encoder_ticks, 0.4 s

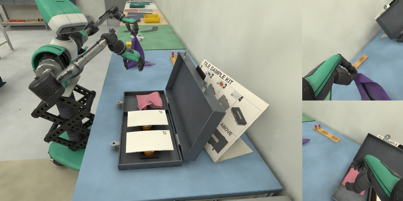R joints 116 76 -77 120 94 -71 45, 488 -205 212, -2 30 -95, 99 14 3, 49, tips 15 15 125, 21 78 126, 4 79 125, -13 79 122, -28 81 109. L joints 97 82 -51 124 85 -68 28, 500 255 262, 30 -11 -95, -91 28 -32, 0, tips 15 -40 125, 22 -52 126, 7 -48 125, -12 -47 122, -28 -49 109. Torso joints 176. Base. Camera 516 -1112 627, 6 81 -58, 100 -8 0
3365,2915,1173,3417,3115,1241,2562,49,15,15,125,21,78,126,4,79,125,-13,79,122,-28,81,109,3148,2983,1471,3457,3013,1276,2366,0,15,-40,125,22,-52,126,7,-48,125,-12,-47,122,-28,-49,109,176,0,0,2048

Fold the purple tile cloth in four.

3319,2901,1183,3412,3167,1384,2676,47,15,15,125,21,78,126,4,79,125,-13,79,122,-28,81,109,3274,2822,1462,3369,2978,1220,2393,0,20,-75,106,19,-29,115,5,-39,120,-12,-47,122,-28,-50,109,175,0,0,2048
